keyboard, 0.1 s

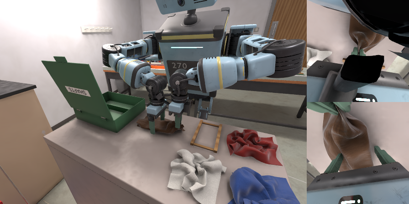R 2 401 562, 0 100 0, -48 0 -88, 96. L 93 369 516, 0 100 0, 48 0 88, 5. Base. Camera 420, -2 44 90, 100 5 0

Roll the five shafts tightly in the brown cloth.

L> r3 x3
